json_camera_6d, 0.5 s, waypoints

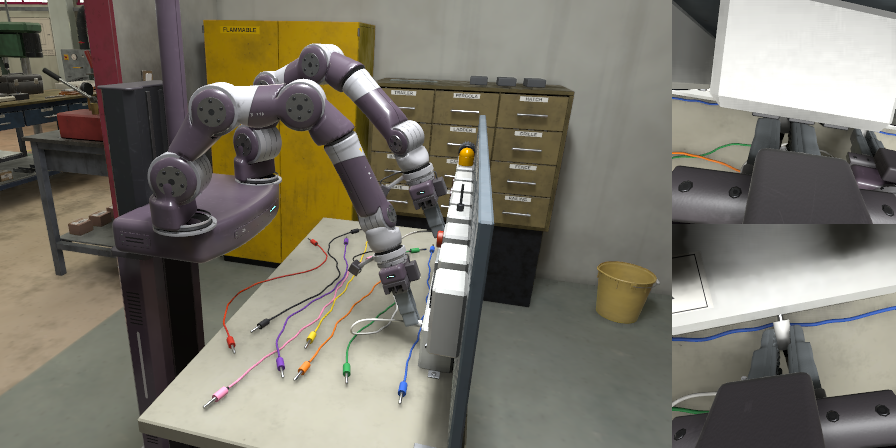R 158 197 1025, 33 94 9, -28 18 -94, 13. L 236 14 1112, 38 90 22, -27 33 -90, 13. Base. Camera 591, 2 -94 -35
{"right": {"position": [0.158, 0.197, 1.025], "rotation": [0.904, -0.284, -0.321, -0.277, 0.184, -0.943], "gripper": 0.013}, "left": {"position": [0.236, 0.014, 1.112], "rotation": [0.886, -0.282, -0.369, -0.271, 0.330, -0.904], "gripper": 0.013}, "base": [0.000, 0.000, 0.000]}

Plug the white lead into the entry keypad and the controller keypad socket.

{"right": {"position": [0.178, 0.196, 1.019], "rotation": [0.893, -0.307, -0.328, -0.281, 0.187, -0.941], "gripper": 0.000}, "left": {"position": [0.241, 0.013, 1.109], "rotation": [0.882, -0.288, -0.372, -0.274, 0.328, -0.904], "gripper": 0.000}, "base": [0.000, 0.000, 0.000]}
